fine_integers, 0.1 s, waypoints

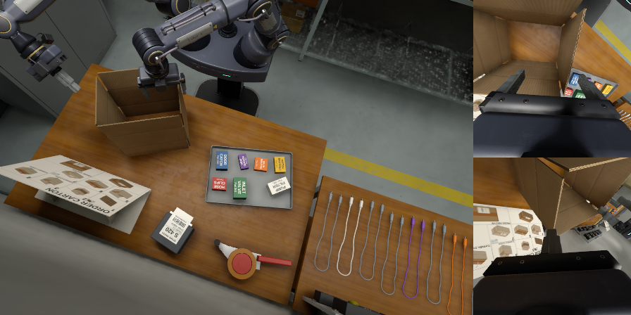R 556 -339 1157, 22 67 -71, -52 69 50, 0. L 471 -69 1140, -3 -1 -100, -46 89 0, 110. Base. Camera 896 252 1937, -33 -4 -94, -28 96 6
55589,-33856,115661,-5995,25138,9148,0,47069,-6919,113966,7297,-30226,105,11000,0,0,0

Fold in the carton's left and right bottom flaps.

55113,-32954,110061,-5987,25165,9074,0,47069,-6919,110566,7318,-30263,162,11000,40,-4,-15
